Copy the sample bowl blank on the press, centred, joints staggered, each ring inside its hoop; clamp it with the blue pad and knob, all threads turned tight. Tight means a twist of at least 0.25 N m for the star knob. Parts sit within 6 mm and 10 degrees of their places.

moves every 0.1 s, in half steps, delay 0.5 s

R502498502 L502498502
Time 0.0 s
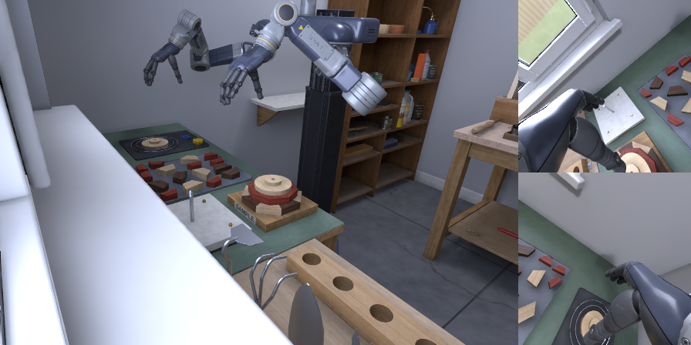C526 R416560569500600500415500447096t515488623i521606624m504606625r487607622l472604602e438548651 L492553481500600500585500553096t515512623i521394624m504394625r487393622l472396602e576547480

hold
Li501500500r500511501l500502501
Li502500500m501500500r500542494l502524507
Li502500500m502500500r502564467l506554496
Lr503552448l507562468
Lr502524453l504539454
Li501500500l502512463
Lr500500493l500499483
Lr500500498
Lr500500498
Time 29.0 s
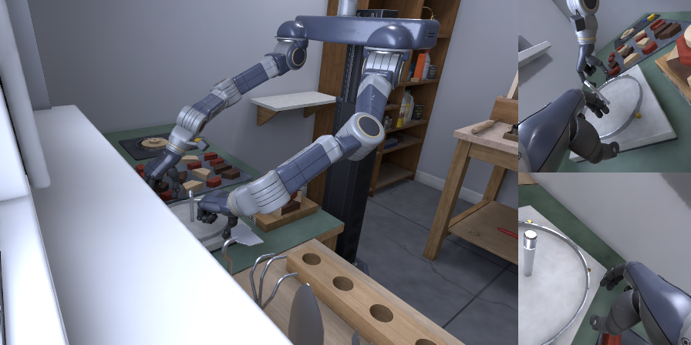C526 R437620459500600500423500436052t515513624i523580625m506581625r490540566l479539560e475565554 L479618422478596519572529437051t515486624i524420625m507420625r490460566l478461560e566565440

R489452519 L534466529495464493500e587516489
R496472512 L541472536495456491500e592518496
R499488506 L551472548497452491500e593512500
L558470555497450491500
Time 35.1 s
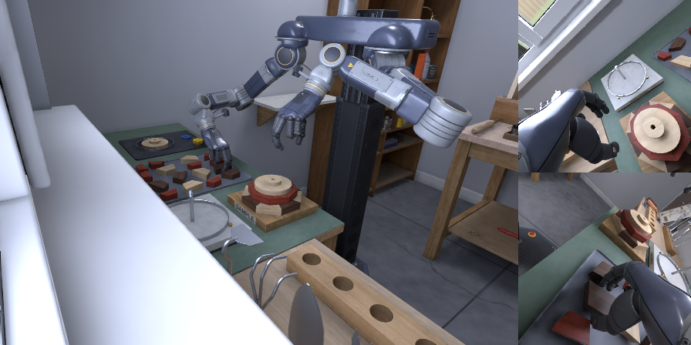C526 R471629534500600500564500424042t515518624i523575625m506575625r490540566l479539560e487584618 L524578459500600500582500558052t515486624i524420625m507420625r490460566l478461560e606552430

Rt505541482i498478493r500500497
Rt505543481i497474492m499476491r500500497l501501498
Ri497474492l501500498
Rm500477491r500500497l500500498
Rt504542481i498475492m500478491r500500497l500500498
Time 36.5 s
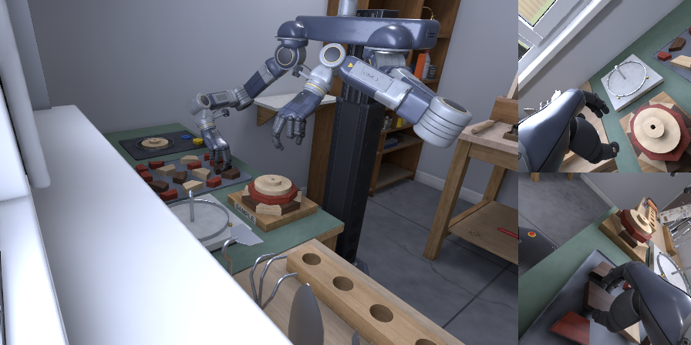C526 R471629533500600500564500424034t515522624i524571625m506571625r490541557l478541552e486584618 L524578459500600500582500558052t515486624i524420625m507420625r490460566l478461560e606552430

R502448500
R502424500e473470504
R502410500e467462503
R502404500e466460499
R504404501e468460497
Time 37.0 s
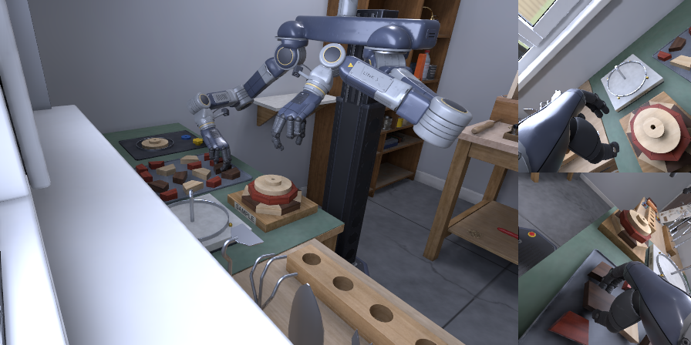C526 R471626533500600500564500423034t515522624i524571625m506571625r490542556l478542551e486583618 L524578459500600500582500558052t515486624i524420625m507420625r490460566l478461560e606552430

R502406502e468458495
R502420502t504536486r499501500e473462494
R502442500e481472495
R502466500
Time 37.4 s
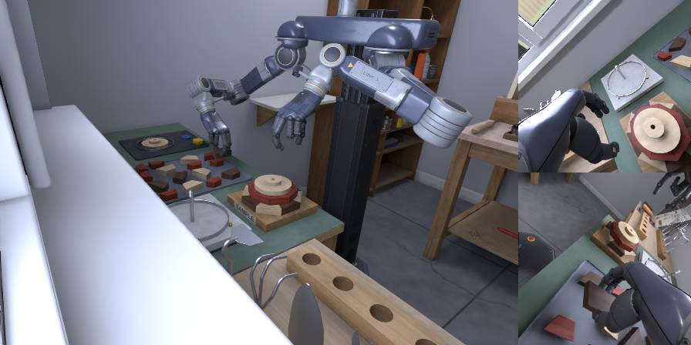C526 R471608533500600500564500423034t515522624i524571625m507571625r490542556l478542551e480576619 L524578459500600500582500558052t515486624i524420625m507420625r490460566l478461560e606552430

R502486500
Rt505537486
hold
hold
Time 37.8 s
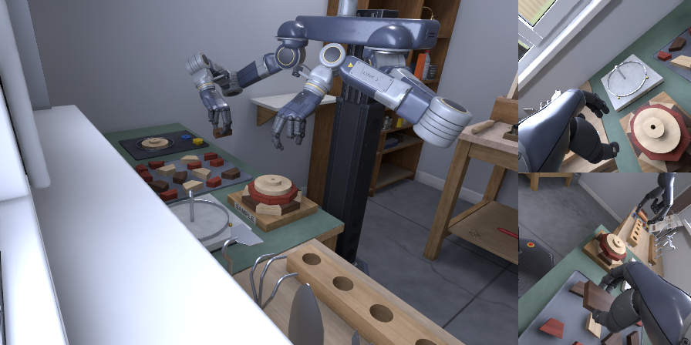C526 R471591533500600500564500423034t515522624i524571625m507571625r490543556l478542551e474568618 L524578459500600500582500558052t515486624i524420625m507420625r490460566l478461560e606552430

B501505500
B502517500
B504531501
B504538501
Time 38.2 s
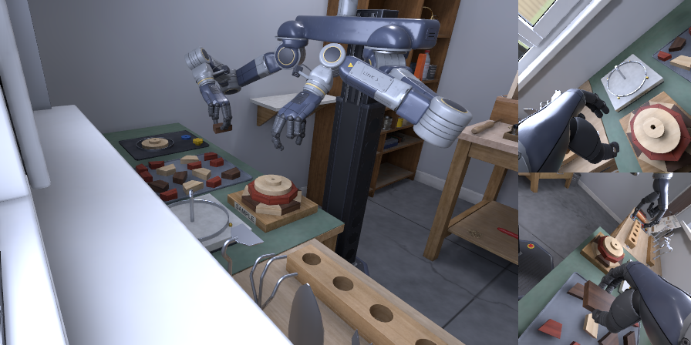C526 R471589533500600500564500424034t516522624i524571625m507571625r490543556l478542551e474567618 L524578459500600500582500558052t515486624i524420625m507420625r490460566l478461560e606552430

L508502489 B504534501
B503520501
hold
hold
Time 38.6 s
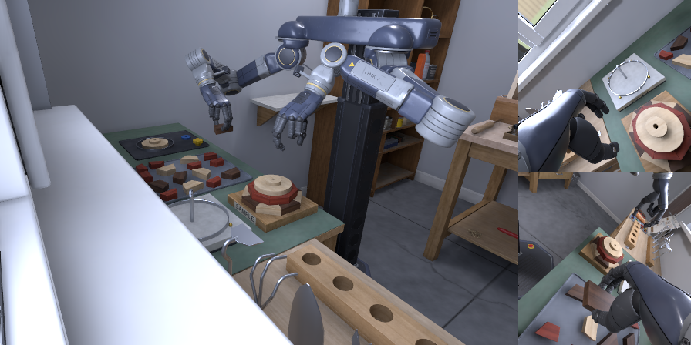C526 R473589528500600499564499423034t516522624i524571625m507571625r490543556l478542551e477567611 L527577455501600500582500558052t515486624i524420625m507420625r490460566l478461560e610552424

B500500500
B500502500
B500504500
B500505500
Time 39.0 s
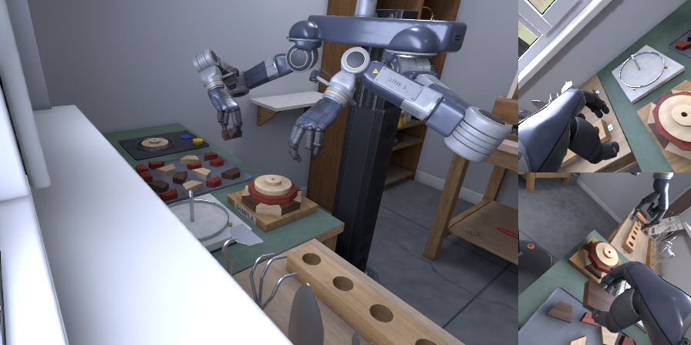C526 R480589516499600501565501424034t516522624i524571625m507571625r490543556l478542551e481567603 L533578442500600501581500558052t515486624i524420625m507420625r490460566l478461560e614552415

B501506500
B501507500
B501507500
B501507500
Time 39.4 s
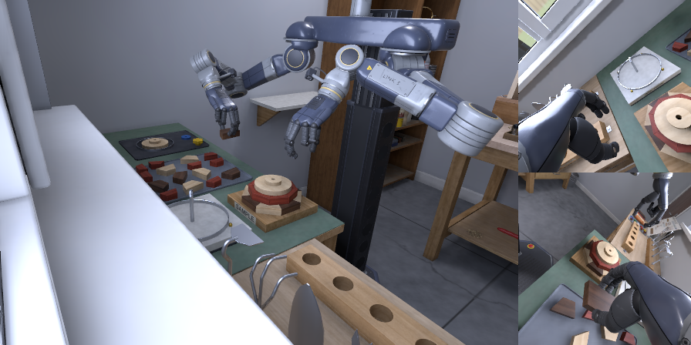C526 R479589518500600500565500424034t516522624i524571625m507571625r490543556l478542551e481567602 L532578444500600500582500558052t515486624i524420625m507420625r490460566l478461560e615552415

B501508501
B501509501
B501509500
B501510500
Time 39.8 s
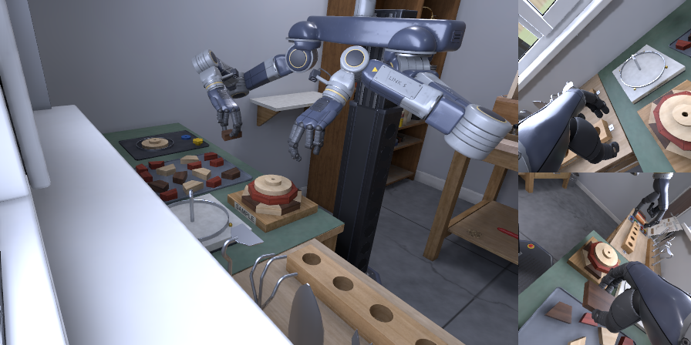C526 R480589515500600500565500424034t516522624i524571625m507571625r490543556l478542551e483567600 L534578441500600500581500558052t515486624i524420625m507420625r490460566l478461560e616552412

B501510500
B501510500
B502511501
B502511501
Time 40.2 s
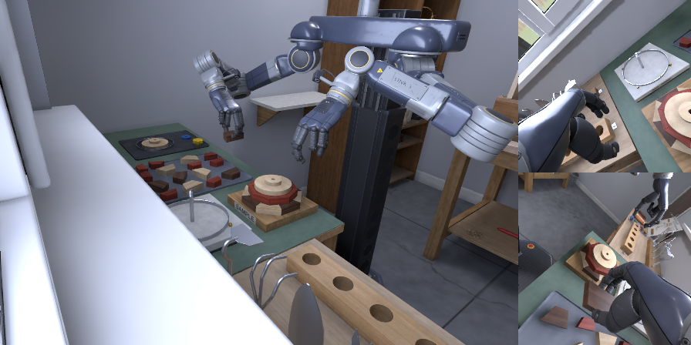C526 R482589512500600500565500424034t516522624i524571625m507571625r490543556l478542551e485567596 L536578438500600500581500558052t515486624i524420625m507420625r490460566l478461560e618552409

B501511500
B501510500
B501510500
B501510501
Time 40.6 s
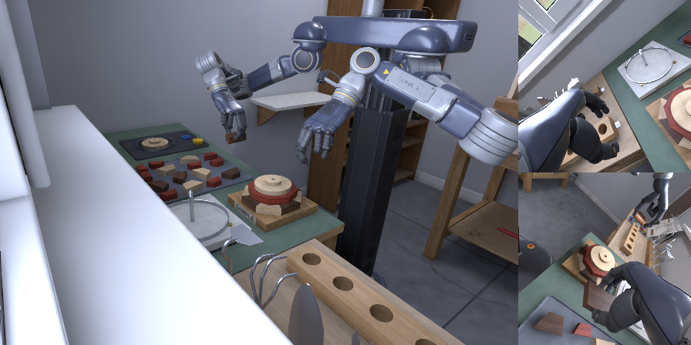C526 R485589508500600500565500424034t516522624i524571625m507571625r490543556l478542551e487567592 L538578434500600500581500558052t515486624i524420625m507420625r490460566l478461560e620552405

B501510501
B502510500
B501509500
B501508500
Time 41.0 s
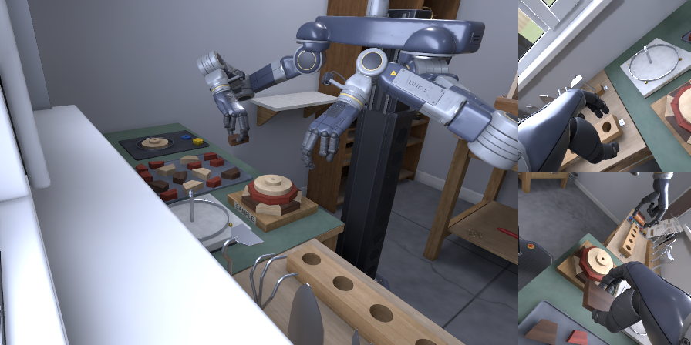C526 R487589503500600500565500424034t516522624i524571625m507571625r490543556l478542551e489567588 L540578430500600500581500558052t515486624i524420625m507420625r490460566l478461560e622552401

B501508500
B501508500
B501507501
B501506501
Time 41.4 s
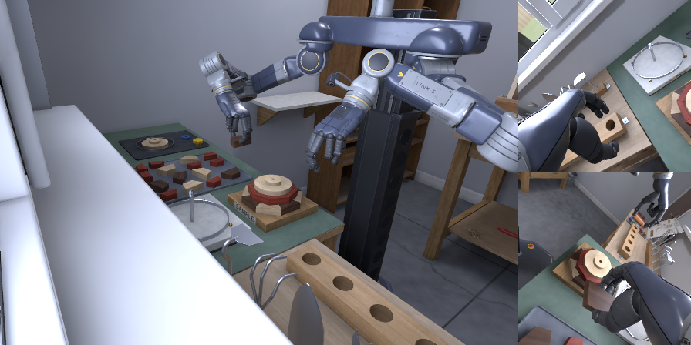C526 R489589499500600500565500424034t516522624i524571625m507571625r490543556l478542551e491567584 L542578426500600500581500558052t515486624i524420625m507420625r490460566l478461560e625552397

B501505500
B500504500
B500503500
B500502500
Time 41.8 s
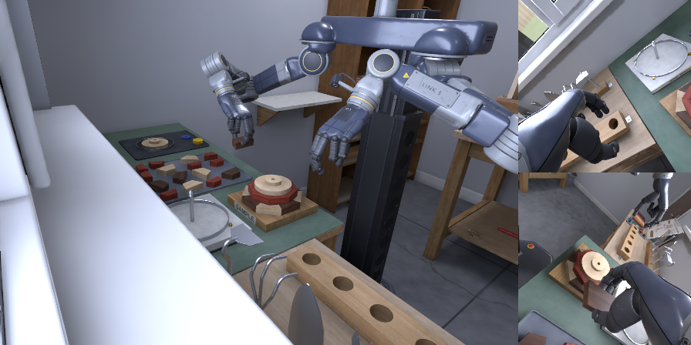C526 R490589496500600500565500424034t516522624i524571625m507571625r490543556l478542551e492567581 L544578423500600500581500558052t515486624i524420625m507420625r490460566l478461560e626552394

hold
hold
hold
hold
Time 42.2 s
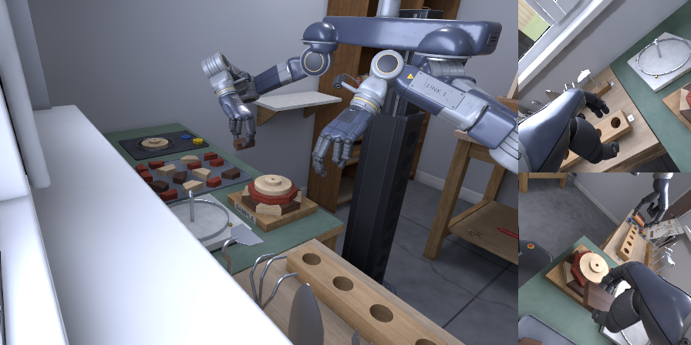C526 R491589495500600500565500424034t516522624i524571625m507571625r490543556l478542551e493567579 L545578421500600500581500558052t515486624i524420625m507420625r490460566l478461560e627552393

hold
hold
hold
hold
hold
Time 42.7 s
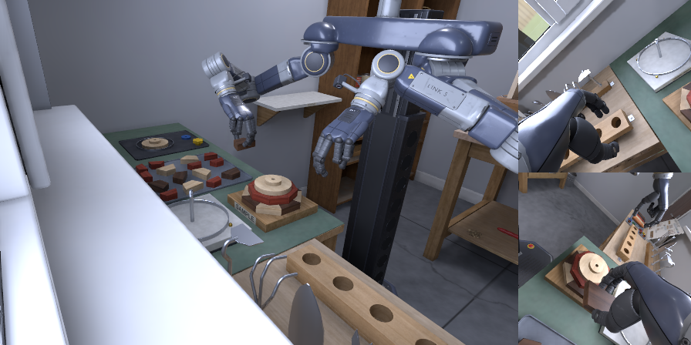C526 R491589494500600500565500424034t516522624i524571625m507571625r490543556l478542551e493567579 L545578421500600500581500558052t515486624i524420625m507420625r490460566l478461560e628552392

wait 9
R489500482500514500500
R474502460500530500500
R460502441500544500500
R452504428500554502500
R447504421500558502500e479486463
R447502419498558502500e478482458
R447502421498560502500e479484450
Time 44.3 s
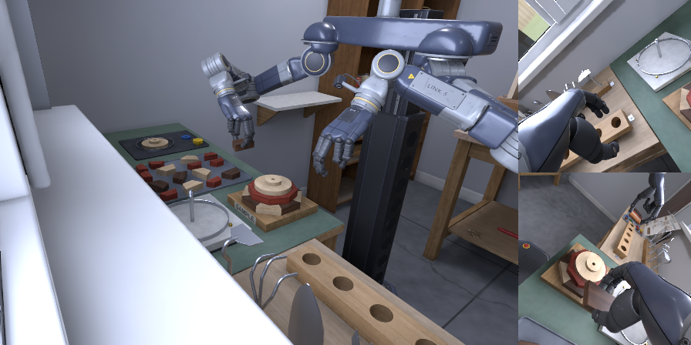C526 R489589490500600500556500417034t516522624i524571625m507571625r490543556l478542551e492567577 L545578421500600500581500558052t515486624i524420625m507420625r490460566l478461560e628552393

R447504421500560502500e480484444
R445504419500560502500e480480434
R445504419498560502500e482480429
R445504419498560502500e487478423
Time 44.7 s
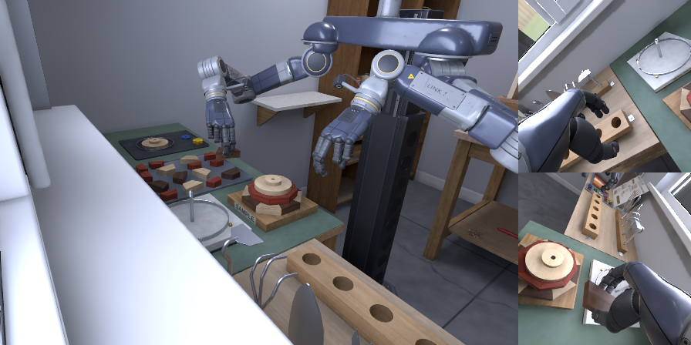C526 R477591473500600501518501402034t516522624i524571625m507571625r490543556l478542551e488564569 L545578421500600500581500558052t515486624i524420625m507420625r490460566l478461560e628552393

R447502421498560502500e491474414
R447502421500560502500
R450504426500558502500
R459510437499554504500
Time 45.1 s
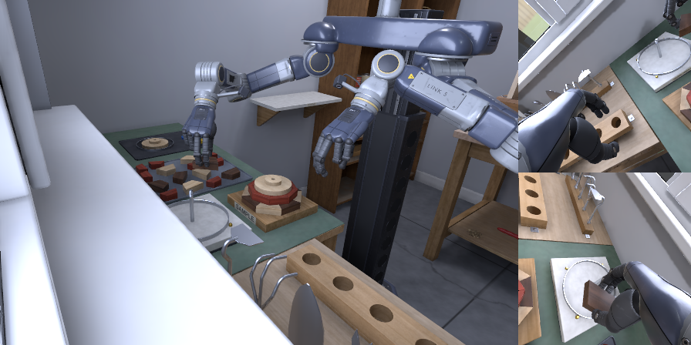C526 R465592456501600501473501404034t516522624i524571625m507571625r490543556l478542551e484560555 L545578421500600500581500558052t515486624i524420625m507420625r490460566l478461560e628552393

R467518453499548504500
R475536466500530502500
R483554477
R491566491e513520482
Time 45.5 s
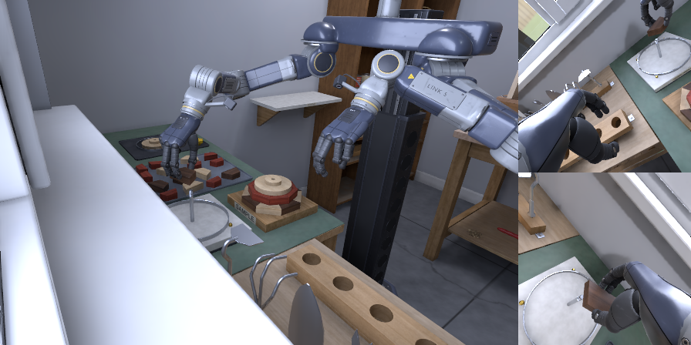C526 R454593438501600501435501424034t516522624i524571625m507571625r490543556l478542551e484555535 L545578421500600500581500558052t515486624i524420625m507420625r490460566l478461560e628552393

R498568500e511524494
R500560502e511524496
R501548504
R501526504
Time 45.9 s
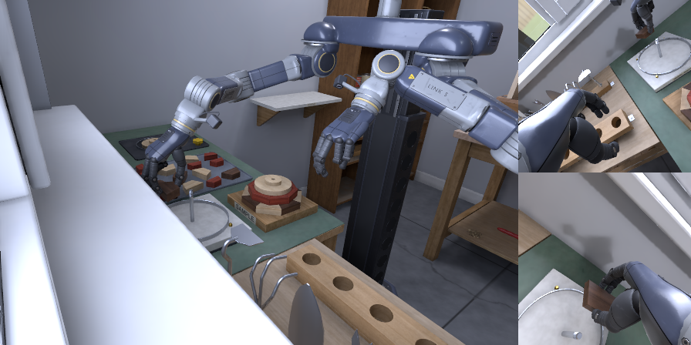C526 R448601429501600500419501441034t516522624i524571625m507571625r490543556l478542551e488555522 L545578421500600500581500558052t515486624i524420625m507420625r490460566l478461560e628552393

R502508502
hold
hold
hold
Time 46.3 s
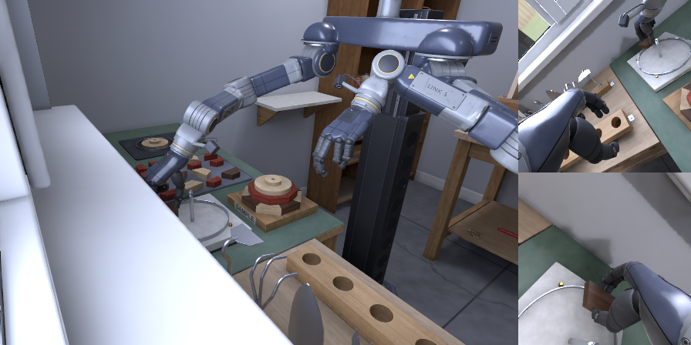C526 R447614429500600500419501441034t516522624i524571625m507571625r490543556l478542551e490560521 L545578421500600500581500558052t515486624i524420625m507420625r490460566l478461560e628552392

hold
hold
R501496504
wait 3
R499500504
R497500504500502500500
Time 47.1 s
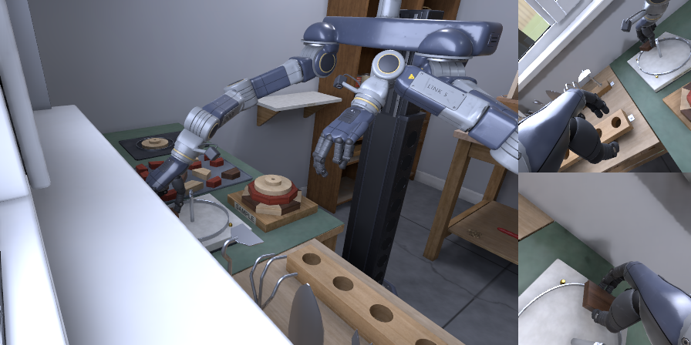C526 R447615429500600500419500441034t516522624i524571625m507571625r490543556l478542551e490560521 L545578421500600500581500558052t515486624i524420625m507420625r490460566l478461560e628552392

R497500506
R499502504
R501510504
R501518504
R502522502
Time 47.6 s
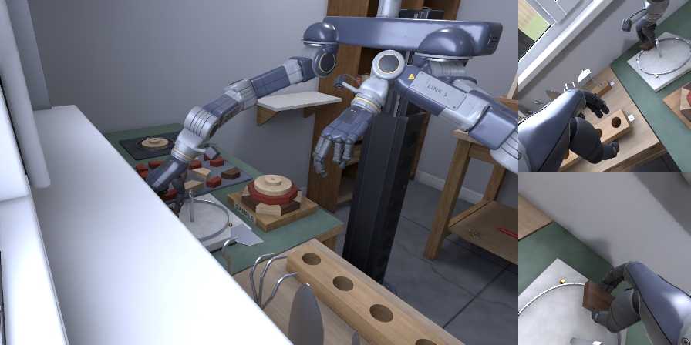C526 R447615429500600500419500442034t516522624i524571625m507571625r490543556l478542551e490560521 L545578421500600500581500558052t515486624i524420625m507420625r490460566l478461560e628552392

R502522502
R502514502
R502508502
R500502500
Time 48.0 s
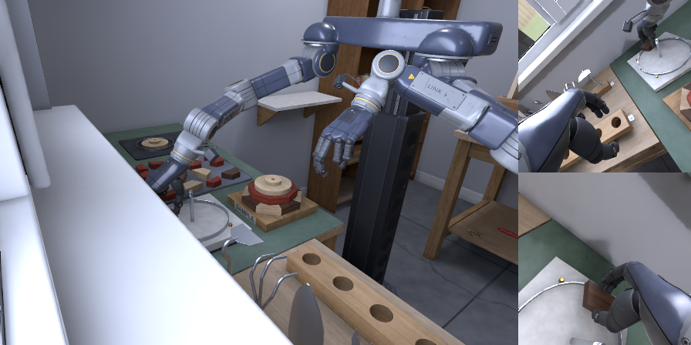C526 R447618430500600501419500442034t516522624i524571625m507571625r490543556l478542551e490561521 L545578421500600500581500558052t515486624i524420625m507420625r490460566l478461560e628552392

R498500500t503529491i498484496m499486495
Rt501510498i499495499m500495499
Rt500499500i500501500m500501500
Rt500498500i500502500m500502500
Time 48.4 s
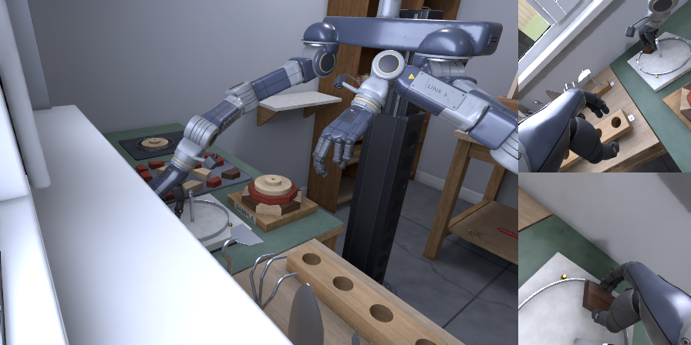C526 R447622430500600500419500442034t516522624i524571625m507571625r490543556l478542551e491563521 L545578421500600500581500558052t515486624i524420625m507420625r490460566l478461560e628552392

Rt500498500i500503500m500503500
Rt500497500i500504500m500504500
Rt500495500i500505500m500505500r500498503l501498502
Rt499497500i500502500m500502500r500499503l500499503
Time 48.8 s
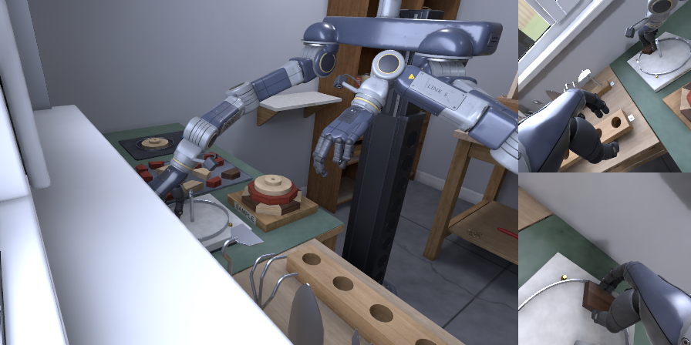C526 R446622429500600500419500442036t516520625i524572626m507571625r490543556l478542551e491563520 L545578421500600500581500558052t515486624i524420625m507420625r490460566l478461560e628552392

Rt499500500r500498507l501498506
Rr500500504l500499504
Rr500499503
Rr500500502l500500502
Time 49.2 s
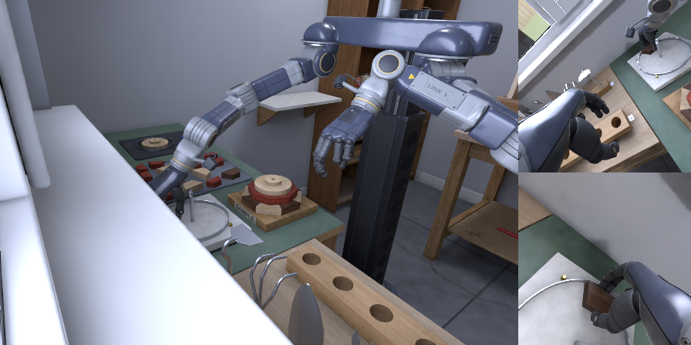C526 R446622429500600500419500442044t516517625i524576626m507576626r490543557l478541551e491563520 L545578421500600500581500558052t515486624i524420625m507420625r490460566l478461560e628552392

hold
R500496502r500500502
R499478504r500500502l501500501
R501460508498502500500t500497500i500503500m500503500l501500501
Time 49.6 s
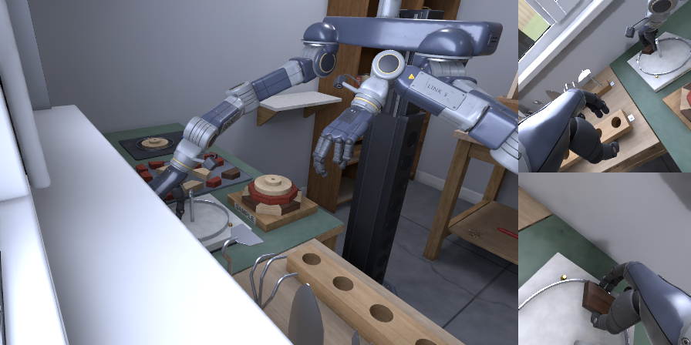C526 R446622429500600500419500442045t515517625i524577626m506577625r490541563l478539557e491563520 L545578421500600500581500558052t515486624i524420625m507420625r490460566l478461560e628552392

R496462530498510500500r500499501
R490476553500522500500t500498500r500499501l500500501e484494538
R484492579500532500500e484504550
R480500596500538500500e487512561
R478504604500542500500e493518562
R478504606502542500500e497516558
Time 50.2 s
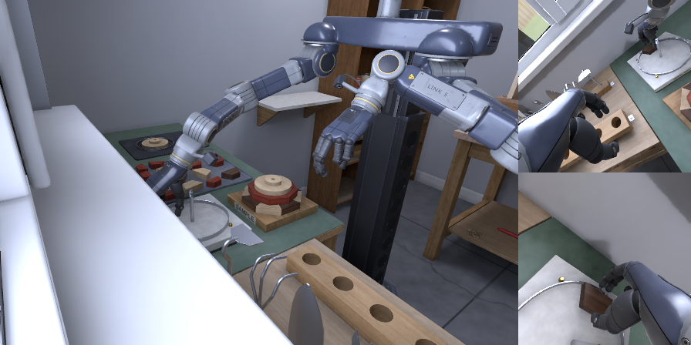C526 R446616430500600500418500443047t515516625i524578626m507578626r490541565l479539559e489562523 L545578421500600501581500558052t515486624i524420625m507420625r490460566l478461560e628552392

R478504604502542498500e500514555
R478506604500544498500e502514551
R478506604500544500500e505514549
R478504606502542500500e505512547
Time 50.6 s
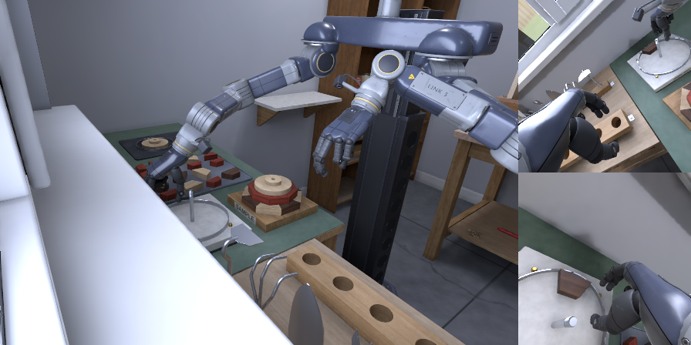C526 R442615448500600499406499466050t515515625i524579626m507579626r490540566l478539560e486564537 L545578421500600501581500558052t515486624i524420625m507420625r490460566l478461560e628552393

R478504606502542498500e506510543
R476502604500542498500e508510542
R477502602500542500500e510508540
R478504604502542500500e511508536
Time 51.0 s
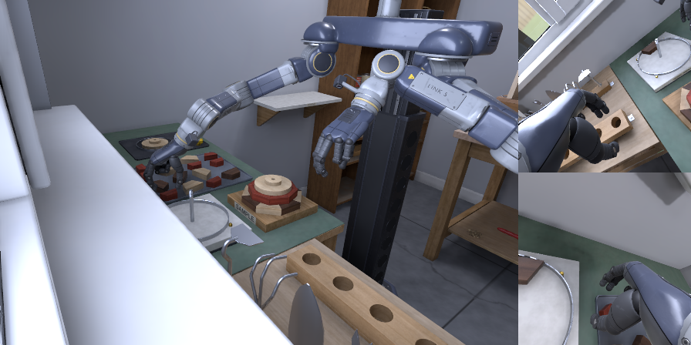C526 R437616471500600499400500498050t515515625i524579626m507579626r490540566l478539560e487567550 L545578421500600500581500558052t515486624i524420625m507420625r490460566l478461560e628552393

R478504604502544500500e509504534
R479504602500542500500
R480502594500540500500
R484504582500536500500
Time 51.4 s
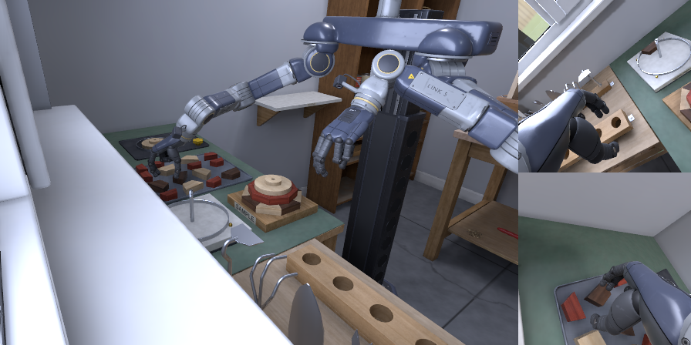C526 R431617493500600499404500529050t515515625i524579626m507579626r490540566l478539560e489570560 L545578421500600500581500558052t515486624i524420625m507420625r490460566l478461560e628552393

R490514555502524500500
R495520532502512500500
R500514512
R502504502500500500500
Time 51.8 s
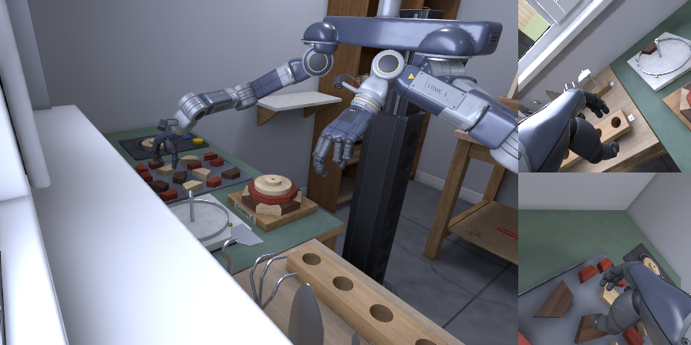C526 R426618516500600499419500558050t515515625i524579626m507579626r490540566l478539560e491571568 L545578421500600500581500558052t515486624i524420625m507420625r490460566l478461560e628552393

hold
hold
hold
hold
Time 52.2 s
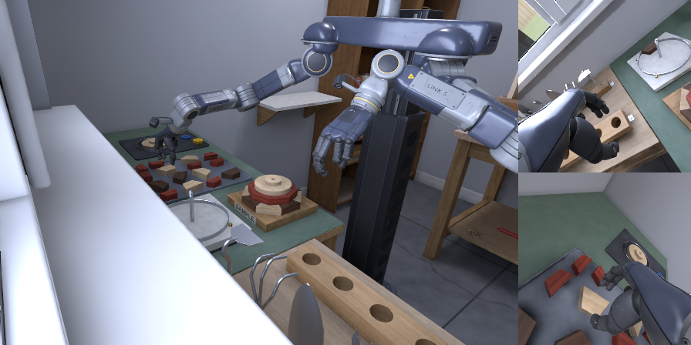C526 R424621526500600500429500570050t515515625i524579626m507579626r490540566l478539560e493573569 L545578421500600500581500558052t515486624i524420625m507420625r490460566l478461560e628552393

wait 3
R502512498
R504526499e501504494
R504532499e503504496
R504528501
R504516501
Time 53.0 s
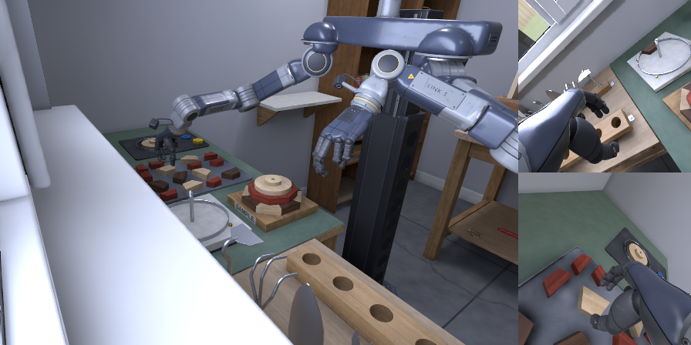C526 R424621526500600500429500570050t515515625i524579626m507579626r490540566l478539560e493573569 L545578421500600500581500558052t515486624i524420625m507420625r490460566l478461560e628552393

hold
hold
Rt500505500i500495500m500495500
R500500500t500513500i500488500m500488500
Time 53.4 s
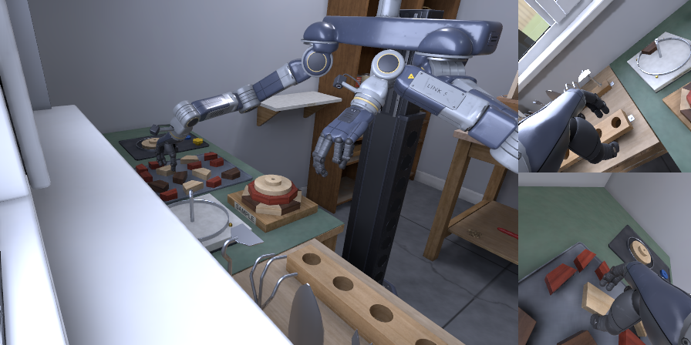C526 R424628526500600500429500570050t515515625i524579626m507579626r490540566l478539560e494574568 L545578421500600500581500558052t515486624i524420625m507420625r490460566l478461560e628552393

Ri500487500m500488500
R502500500t501505499i499497499m500497499
Rt502521494i498492497m499492496r500501498l501500498
Rt504538486i498484495m499485493r500500497
Rt505543481i498479493m499480491l501500497
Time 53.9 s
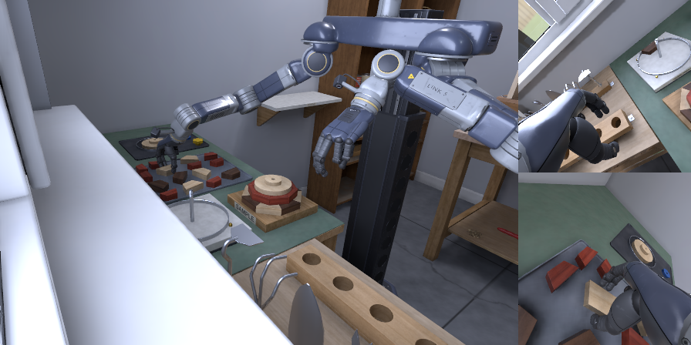C526 R424628526500600500429500570045t515517625i524577626m507577626r490540566l478539560e494575568 L545578421500600500581500558052t515486624i524420625m507420625r490460566l478461560e628552393

Rt505541482i498478494r500500497
Rt505542482i497476493m499478491r500500497l501500498
Rr500500497l500500498
Rr500500497l500500498
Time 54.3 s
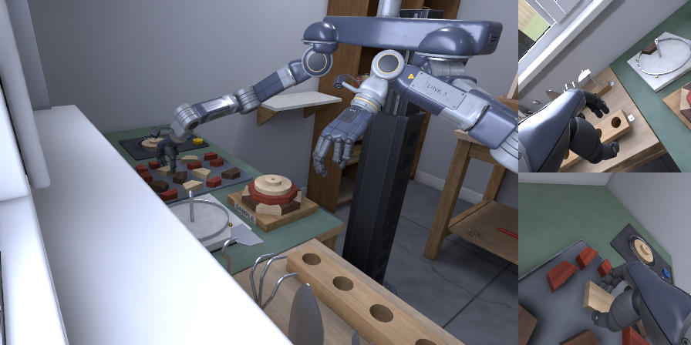C526 R424629526500600500429500570035t515522624i523572625m506572625r490540565l479539559e494575568 L545578421500600500581500558052t515486624i524420625m507420625r490460566l478461560e628552393

R502494502
R502476500i498477493r500501497l500501498
R503456494500498500500
R510454461500492500500
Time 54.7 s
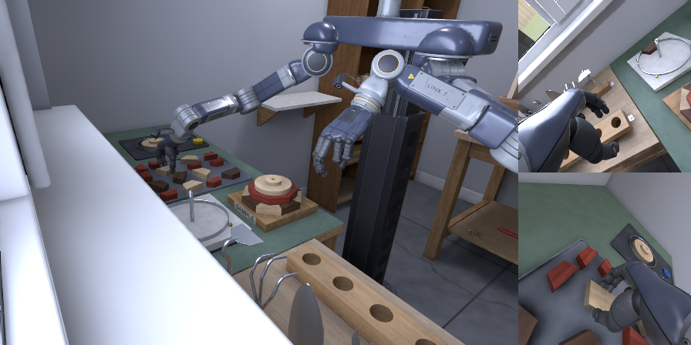C526 R424629526500600500429500570033t515523624i524572625m506572625r490540561l479539556e494575568 L545578421500600500581500558052t515486624i524420625m507420625r490460566l478461560e628552393

R519462426500486500500t504541482m499479492r500501498l500501498
R527474403500482500500e477484450
R528484397500480500500e478484442
R528490395500480500500m500479492r500501499l500501499e483488435
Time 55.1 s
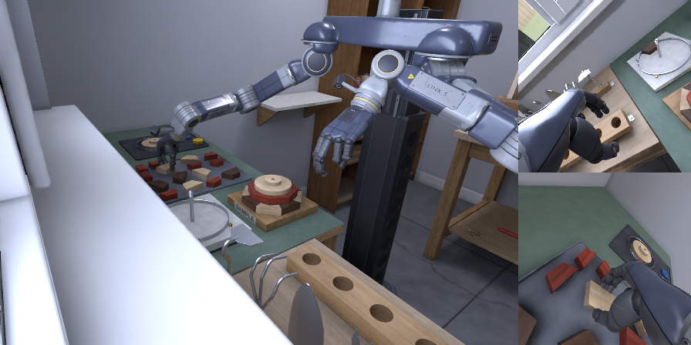C526 R424624525500600500428500570033t515523624i524572625m506572625r490541558l478540553e493573569 L545578421500600500581500558052t515486624i524420625m507420625r490460566l478461560e628552393

R528490395500480500500e488488429
R528488395500480500500e491484428
R528488397500480500500
R528490397498480500500
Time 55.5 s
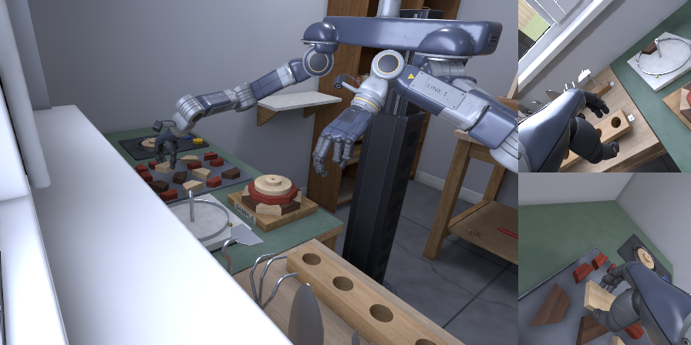C526 R429618506500600500420500560033t514523624i524572625m505572625r490541556l478541551e489570559 L545578421500600500581500558052t515486624i524420625m507420625r490460566l478461560e627552393

R528490395498480500500
R528490395500480500500e508476418
R528488397500480502500e510472417
R527490399498480502500
